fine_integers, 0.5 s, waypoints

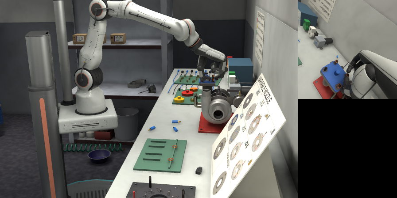R 629 -267 1013, 6 0 -100, 100 -2 6, 7, tips 25 46 154, 26 86 156, 9 64 91, -14 60 81, -31 59 74. Base. Camera 27 -1835 1450, 17 94 -30, 98 -19 -3
62870,-26677,101330,22154,21666,706,699,2473,4623,15439,2567,8552,15641,927,6351,9070,-1408,6037,8071,-3110,5858,7363,0,0,0

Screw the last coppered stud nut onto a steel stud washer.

62398,-25343,104055,22152,21662,705,613,2479,4683,15439,2467,8684,15640,829,6225,10482,-1398,5779,9062,-3062,5643,8162,5,-1,-1
